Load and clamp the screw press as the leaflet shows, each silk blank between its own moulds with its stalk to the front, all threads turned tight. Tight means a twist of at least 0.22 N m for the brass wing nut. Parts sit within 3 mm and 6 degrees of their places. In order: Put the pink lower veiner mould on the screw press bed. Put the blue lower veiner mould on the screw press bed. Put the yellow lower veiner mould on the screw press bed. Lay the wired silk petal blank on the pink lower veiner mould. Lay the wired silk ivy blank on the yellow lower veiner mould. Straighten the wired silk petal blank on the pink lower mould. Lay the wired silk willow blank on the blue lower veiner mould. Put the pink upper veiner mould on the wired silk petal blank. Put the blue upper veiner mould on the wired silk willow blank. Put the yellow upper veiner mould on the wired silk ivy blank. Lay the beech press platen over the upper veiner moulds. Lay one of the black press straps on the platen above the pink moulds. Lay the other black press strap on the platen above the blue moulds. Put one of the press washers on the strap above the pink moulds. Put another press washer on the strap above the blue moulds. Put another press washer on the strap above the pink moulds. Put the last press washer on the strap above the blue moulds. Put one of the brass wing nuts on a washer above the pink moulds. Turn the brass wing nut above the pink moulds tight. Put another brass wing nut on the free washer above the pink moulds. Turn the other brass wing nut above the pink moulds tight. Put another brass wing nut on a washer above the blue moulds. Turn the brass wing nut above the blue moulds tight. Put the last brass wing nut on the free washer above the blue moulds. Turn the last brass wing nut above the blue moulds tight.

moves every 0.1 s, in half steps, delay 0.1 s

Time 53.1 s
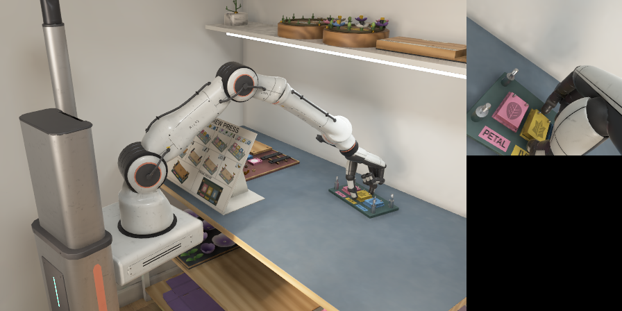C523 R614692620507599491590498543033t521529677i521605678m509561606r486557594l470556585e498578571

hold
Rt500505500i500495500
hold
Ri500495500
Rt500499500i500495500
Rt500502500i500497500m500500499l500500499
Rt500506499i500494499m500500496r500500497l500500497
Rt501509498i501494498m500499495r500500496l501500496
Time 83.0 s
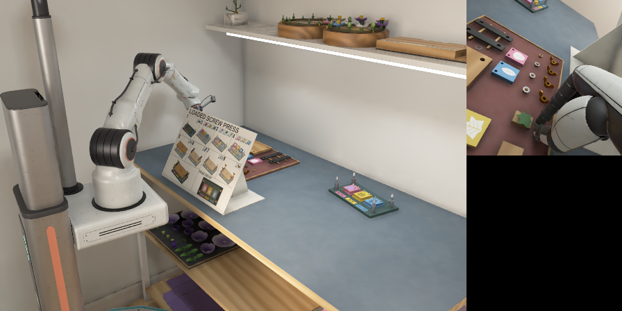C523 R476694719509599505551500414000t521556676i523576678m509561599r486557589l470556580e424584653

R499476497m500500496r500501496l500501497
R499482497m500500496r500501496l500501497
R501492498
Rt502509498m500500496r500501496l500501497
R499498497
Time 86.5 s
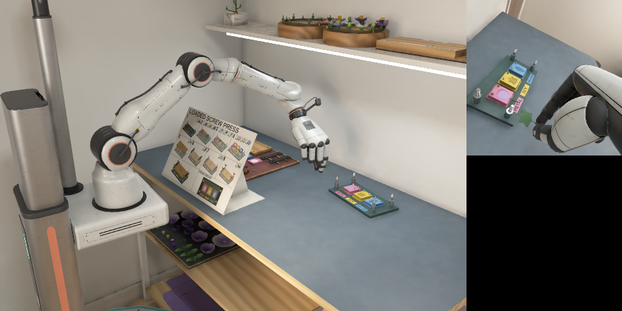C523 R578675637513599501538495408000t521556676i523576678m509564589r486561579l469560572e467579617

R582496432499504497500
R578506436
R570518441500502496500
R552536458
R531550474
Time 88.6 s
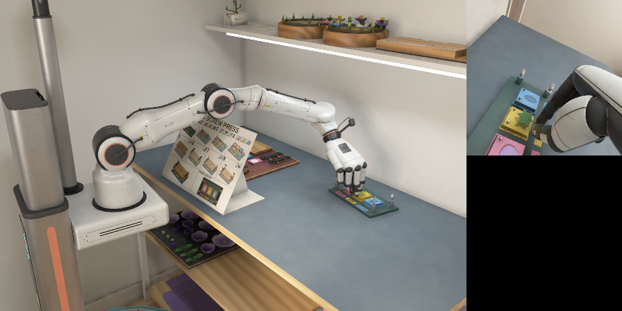C523 R604689616515599500539494408000t521556676i523576678m509564589r486561579l469560572e483602610

R497510501
R498506499
R498502499
hold
hold
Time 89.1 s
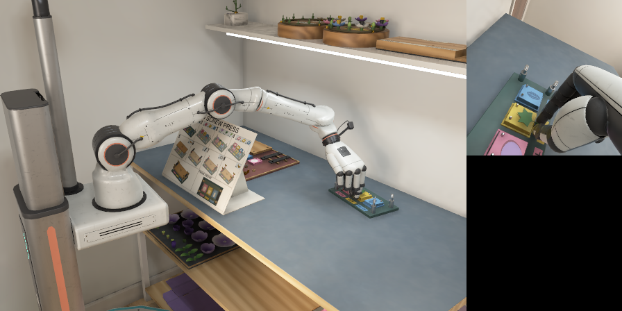C523 R604691616515599500539494408000t522556676i523577678m509564589r486561579l469560572e483603610

hold
R499498497496500507500
R502500497493500512500
R501502498493502512500
R498502499496502507500
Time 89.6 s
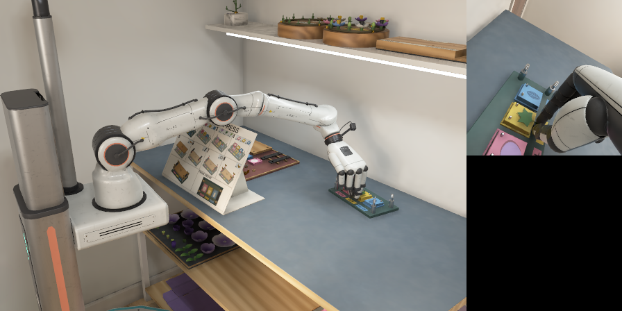C523 R604692616508600496539493408000t522556676i523577678m509564589r486561579l469560572e485612611

hold
hold
hold
Rt501505499i501495499
R498498499t501500500i500499500
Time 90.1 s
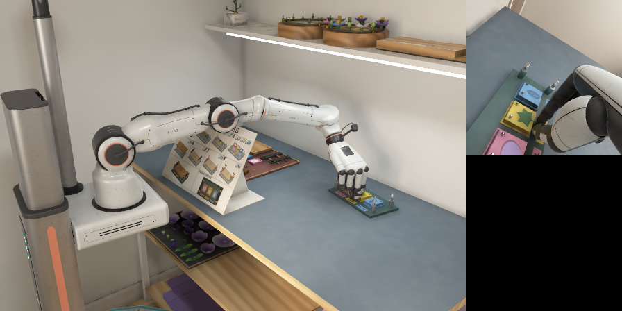C523 R604692616507600496539493408000t522556676i523577678m509564589r486561579l469560572e486615611

Rt500499500i500501500
Rt500498500i500501500
Rt500498500i500502500
Rt500497500i499503500
Rt500495500i499506500m500499506r500497504l501497503
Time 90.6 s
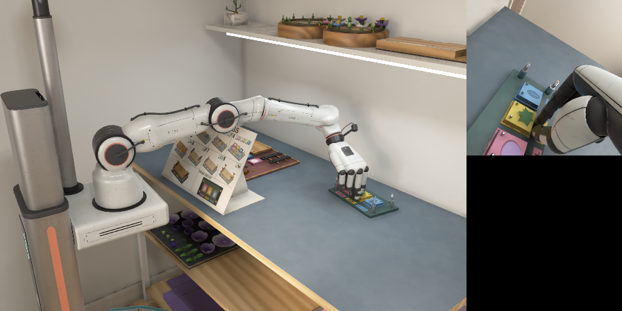C523 R604692616507600496539493408000t522553677i523578679m509564589r486561579l469560572e486615611

Rt500496500r500496505l500498504
Rm500498511r500497509l501497508
Ri500502500m500500506r500499506l500500505
Rm500502505l501499503
Rm500500503r500500503l501500502
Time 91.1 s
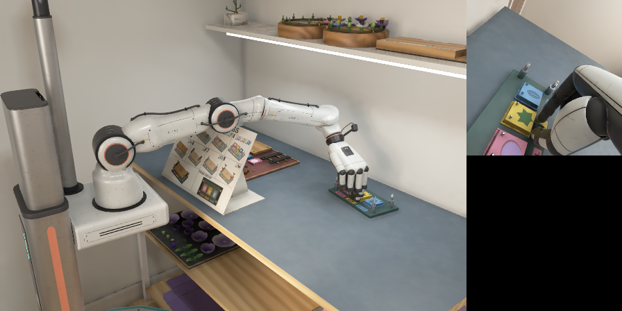C523 R604692616507600496539493408003t522549676i522584679m509563600r486557589l469557580e486615611

Rm500500503r500500503l501500502
Rr500500503l500500502
R498490499m500500502r500500503l500500503
R498476499m500499502
R490468510504500500500r500500502
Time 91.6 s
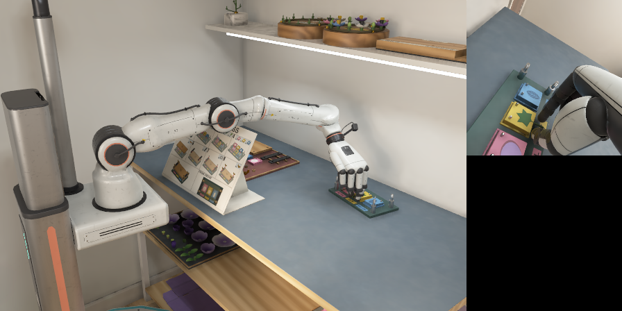C523 R604690616507600496539493408003t522549676i522584679m509562604r486557593l469556584e486614611

R479474529510502499500l501499501
R472484541514502496500
R469492542515504495500
R473498535514504496500
R481502526508502498500
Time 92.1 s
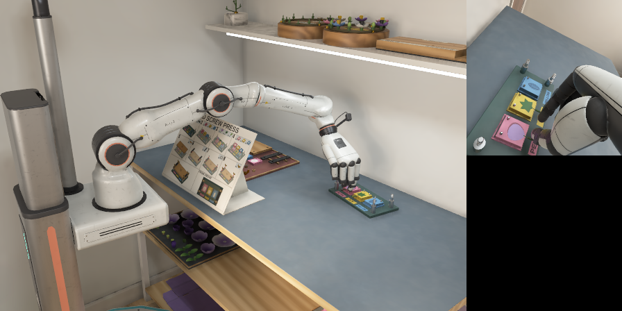C523 R598686626511599507536503407003t522549676i522584679m509562605r486557594l470555585e481600612

R489502515505500498500
R494500506
hold
hold
hold
R496502495504498500500
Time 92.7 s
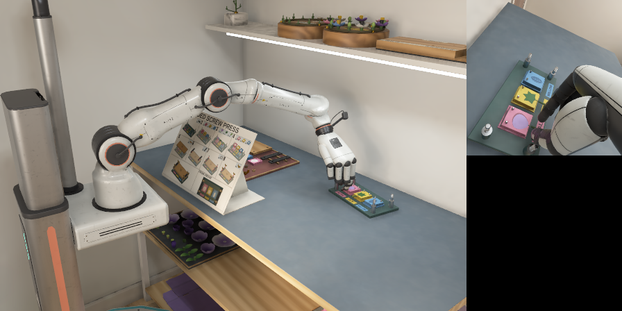C523 R597687629511599510536505407003t522549676i522584679m509562605r486557594l470555585e480598613

R494504494509498500500
R494504494511498501500
R496506495511496501500
R498510496509496500500
R498510496
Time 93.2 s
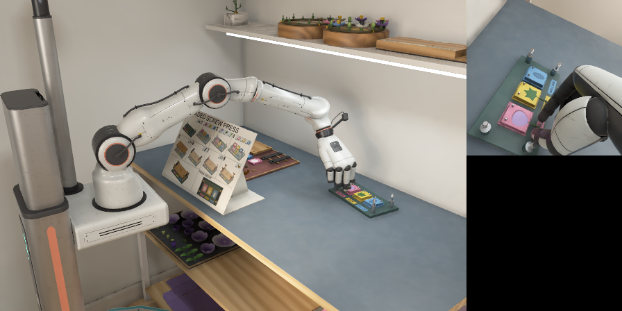C523 R596690628510598518539513409003t522549676i522584679m509562605r486557594l470555585e479593609

R498508499503500499500
R498508499
R498506499t500499500
hold
hold
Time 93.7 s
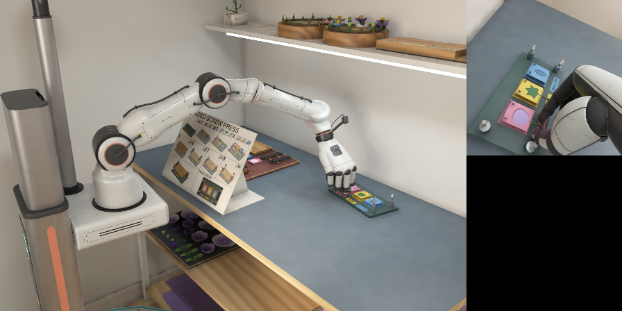C523 R596692628510598520539514409002t521550676i522584679m509562605r486557594l470555585e479594609

Rt500501501i500496500
Rt500504501i500494500
Rt500504500i500494499
Rt500506500i501493500
Rt500506500i501494500
Rt500505500
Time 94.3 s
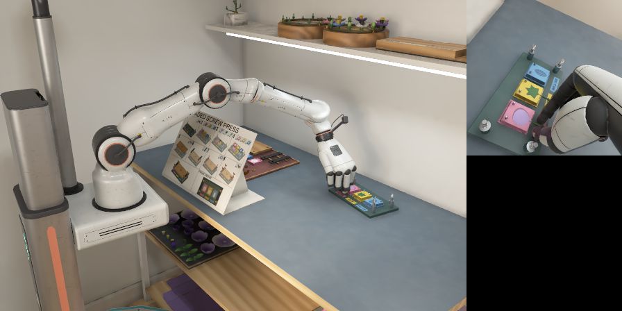C523 R596692628510598520539514409000t521554677i523578679m509562605r486557594l470555585e479594609

Rt500503498i501496498
Rt501506497i501492497m500500498r500500498l500501498
Rt501510496i502489496m500499495r500500496l501500496
Rr500500496l501501496
R501496498m500500495r500500496l501501496
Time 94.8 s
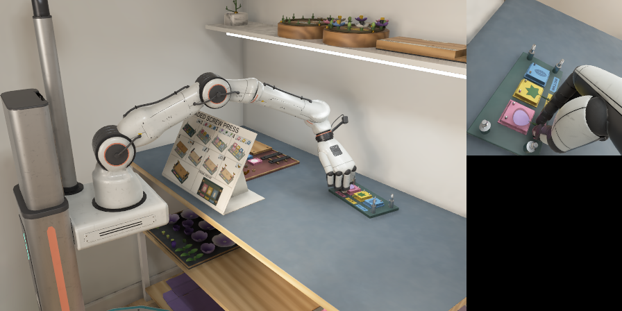C523 R596692628510598519539514409000t521555676i524575678m509561602r486557591l470556582e479594609

R502496497m500500495r500500496l501501496
R502496497r500500496
R504498498m500500496r500501496l500501497
Rm500500496r500501496l500501497
hold
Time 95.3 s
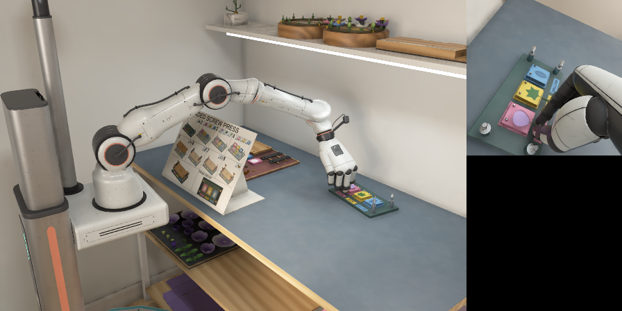C523 R597691628510598519539514409000t521555676i524575678m509561595r486557585l470557577e480595609

Rt502511497m500501496r499501496l500501497
hold
hold
R498498499500502500500t502510497m500502498r500502498l500501499
R497496498500504500500
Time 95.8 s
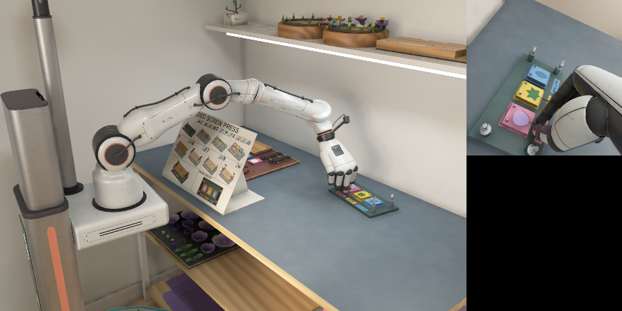C523 R597691628510598519539514409000t522556677i524575679m509562590r486558581l469559573e480595609

R497498498500506500500
R498498499500508500500r499502499
R497500501
hold
hold
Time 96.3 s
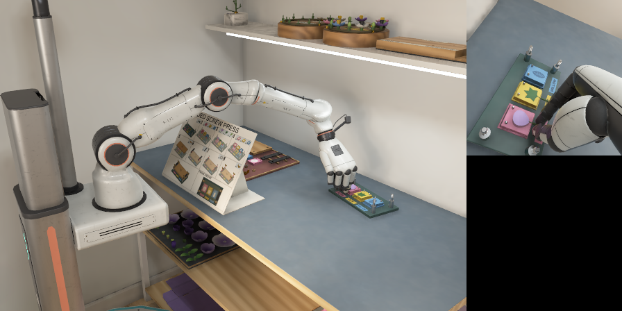C523 R597692628511598519535514407000t522556677i524575679m509564589r485561579l469560572e481596609

hold
Rt501505498i501495498
Rt499500500i500499500
Rt500499500i500501500
Rt500498500i500502500
Rt501498500
Rt501498500i500503500
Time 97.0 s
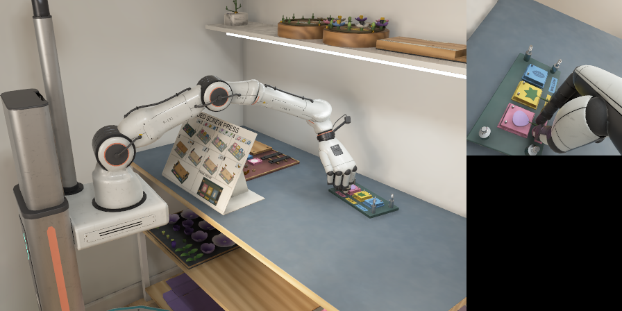C523 R597692628511598519535514407000t521553677i524577679m509564589r485561579l469560572e480596609

Rt500495500i499506500m500498506r500498505l501497503
Rt500497500m500499505l500498504
Rt499498500m500498511r500497510l501497508
Rm500500506r500500506l500500505
Ri499500500m499501506r500500505l501499503
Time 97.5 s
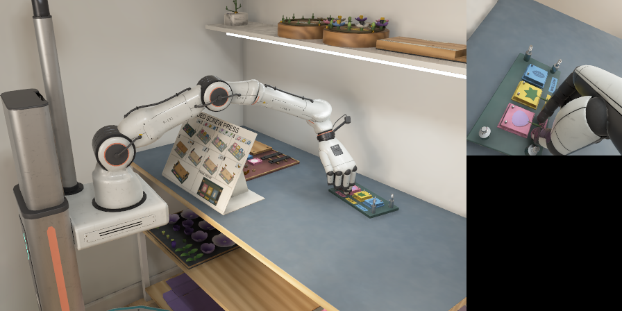C523 R597692628511598519535514407002t522549677i523583679m509563595r486558585l469557577e480596609

Rm499500503r500500503l501500502
Rm500500503r500500503l501500502
R498496499m500500503r500500503l500500502
R498490499m500500503r500499502l500500502
R498484499
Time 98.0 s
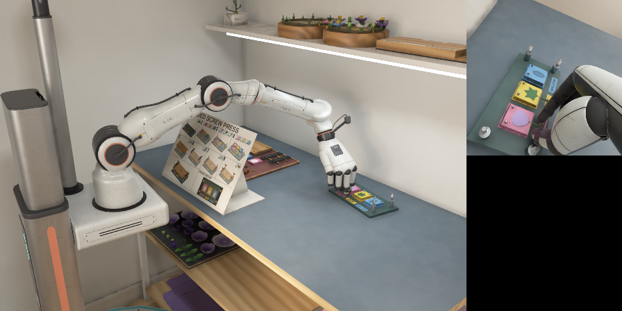C523 R597691628511598519535514407002t521549677i522583679m509563603r486558592l469556582e480596609

R498476499m500499502r500499501l501500502
R498470499l501499501
R498472499
R498484499
hold
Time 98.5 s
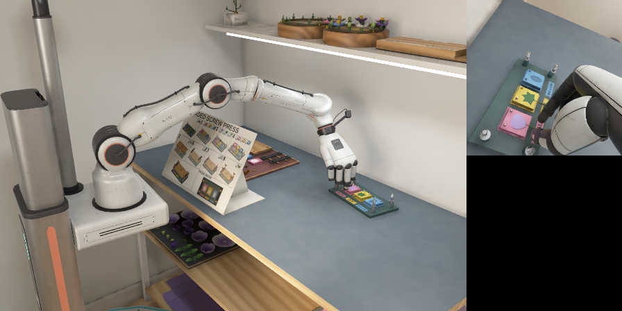C523 R597685628511598519535514407002t521549677i522583679m509562606r486557594l470555584e479594609

hold
R497480501t500499500i500501500
R493460505
R473450519500498500500
R449454538
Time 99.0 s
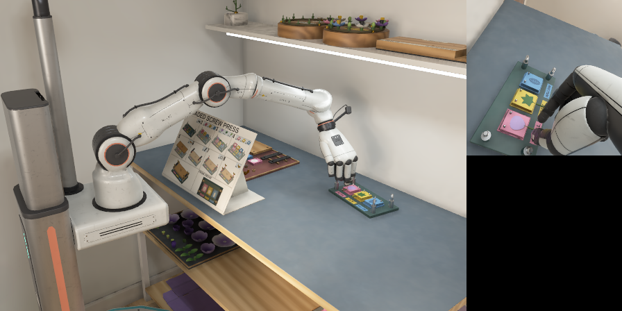C523 R596680629511598519535514407003t521549677i522583679m509562606r486557594l470555584e477589609

R432466555497498501500
R420484565497498501500
R416496567497498501500
R416498567499498502500
R413500568498496503500
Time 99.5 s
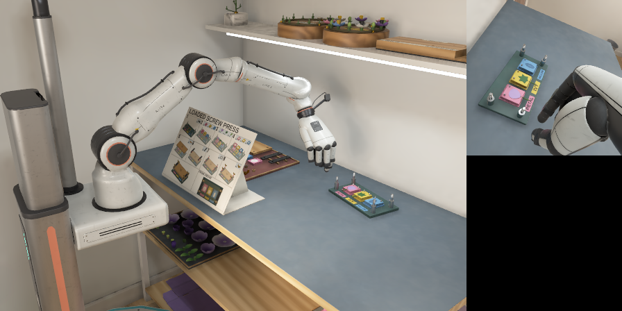C523 R578674643512598518537513408003t521548677i522583679m509562606r486557594l470555584e467577614

R413500568
R416500567499496502500
R415500569498496503500
R415500569498496503500
R415500569
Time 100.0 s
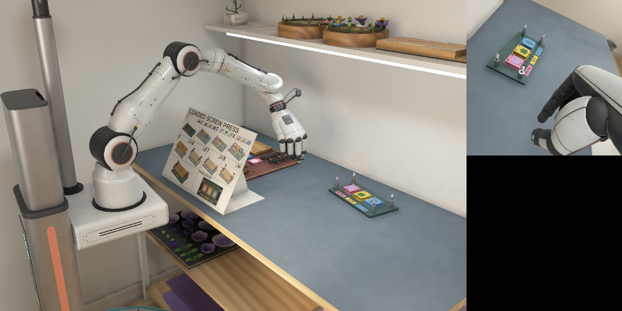C523 R553674664510598516540511409003t521548677i522583679m509562606r486557594l470555584e453569622

R415498569499496502500
R416498567498496503500
R417500565498496503500
R419500566
R415498569499496502500
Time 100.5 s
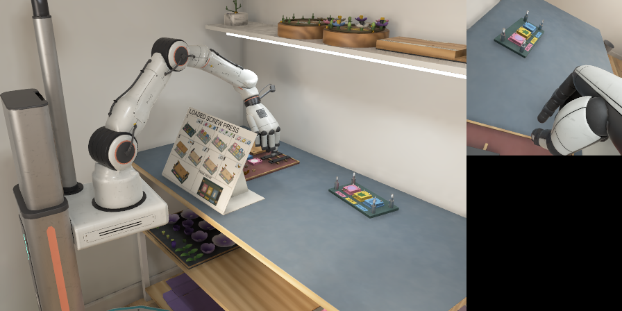C523 R532674681509598515542510410003t521548677i522583679m509562606r486557594l470555584e445568628

R416498567499496502500
R417500565499496502500
R419500566499496502500
R415500569500496504500
R418500568500496504500
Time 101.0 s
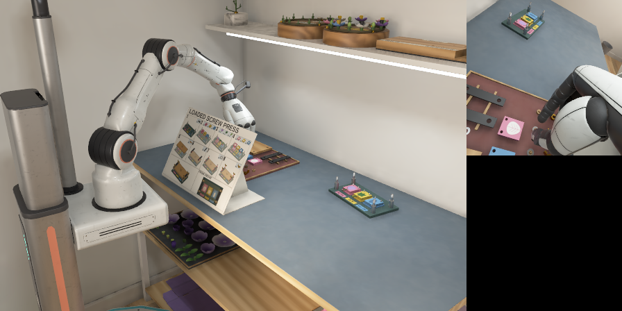C523 R509674701509599513545508411003t521548677i522583679m509562606r486557594l470555584e436570637

R417498565499496502500
R417500565499496502500
R419500566
R419500566501496503500
R416498567
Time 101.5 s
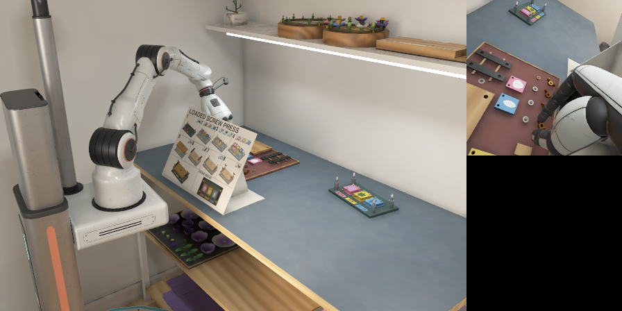C523 R486675720507599511548507412003t521548677i522583679m509562606r486557594l470555584e427577647

R420502565500496500500
R423514562500496500500
R428530558
R449546540501498503500
R468554523
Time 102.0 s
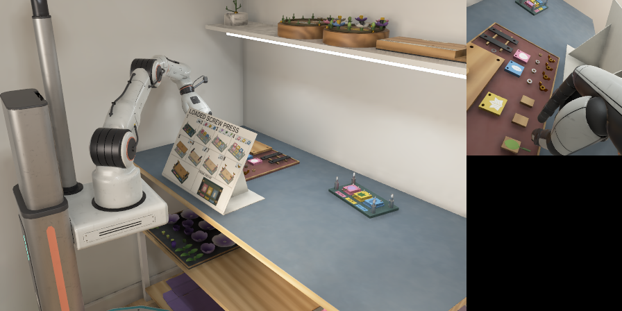C523 R464678738507599510550506414003t521548677i522583679m509562606r486557594l470555584e419592658

R491546508502498501500
R499532502
R501516498
hold
R499498497
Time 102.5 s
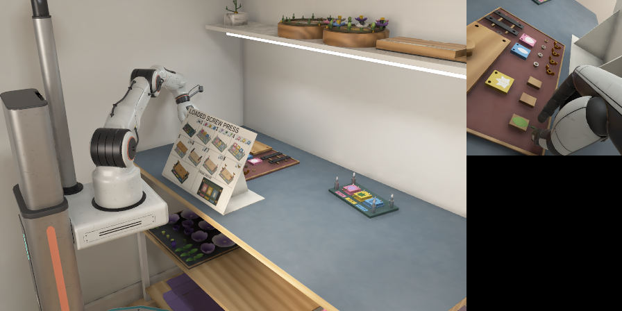C523 R459689742506599510551506414003t521548677i522583679m509562606r486557594l470555584e417600662

R499498497
hold
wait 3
R503498495
hold
R500496496
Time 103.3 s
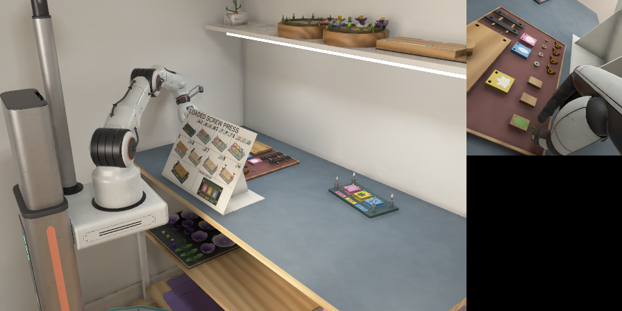C523 R460689741506599510551506414003t521548677i522583679m509562606r486557594l470555584e417599662

hold
hold
R498508499
R497518501
R497520498
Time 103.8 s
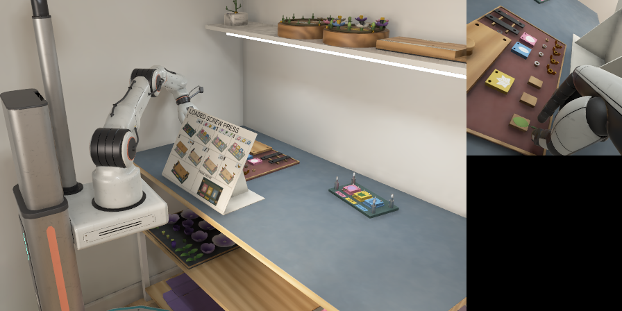C523 R460690742506599510551506414003t521548677i522583679m509562606r486557594l470555584e417600662

R498514496
R499506497
hold
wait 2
Rt500506500i500494500
R499498497
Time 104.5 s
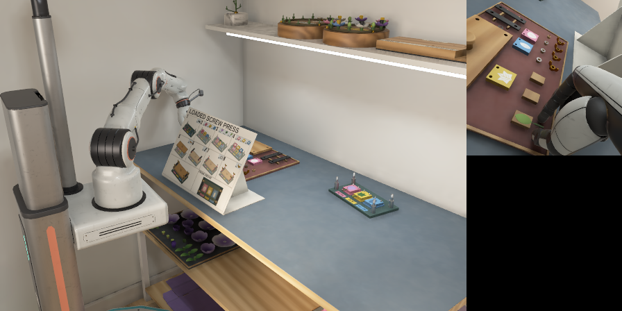C523 R459693742506599510551506414003t521548677i522583679m509562606r486557594l470555584e417601662

Rt500506500i501493500
Rt500506500i501494500
R499498497t500505500
Rt500502499
Rt501505497i501492497m500500498r500500498l500500499
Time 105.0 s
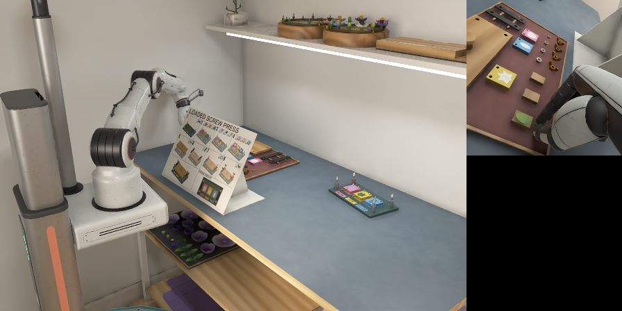C523 R459693742506599510551506414000t521555678i523577679m509562606r486557594l470555584e417601662

Rt501509496i502489496m500499495r500500496l501500496
Rt502511496i502489496r500500496l501501496
Rt501511497m500500495r500500496l501501496
Rm500500495r500500496l501501496
Rr500501496
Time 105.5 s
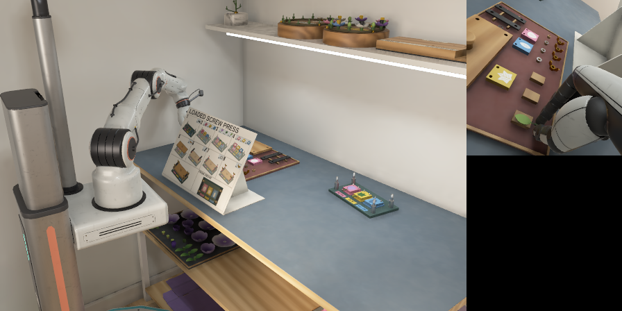C523 R459694742506599510551506414000t521555676i524575678m509561600r486557589l470556580e417602662

Rm500500496r500501496l500501497
Rm500500496r500501496l500501497
R499496497
R499490497m500500496r500501496l500501497
R499484497
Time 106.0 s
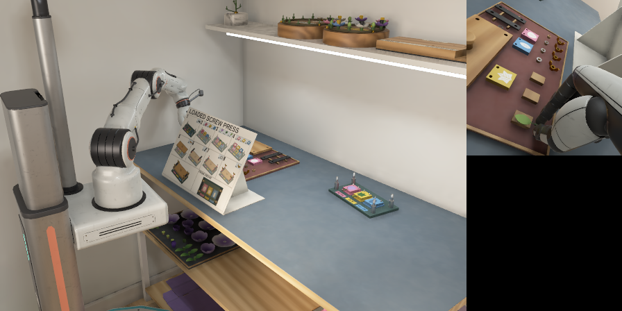C523 R459693742506599510551506414000t521555677i524575679m509561594r486558583l470558575e417601662

R499478497t502510497m500501497r499502498l500501498
R499480497
R499486497m500502498r499502499l500501499
hold
hold
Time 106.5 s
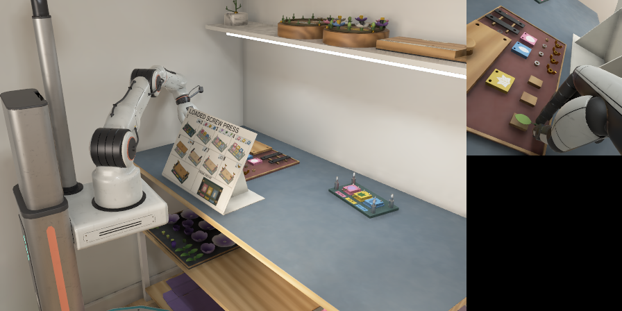C523 R459689742505599510551506414000t521555677i524575678m509563590r486560580l469559573e417600662

hold
R501480494
R509462489
R528452470501502498500
R548454452
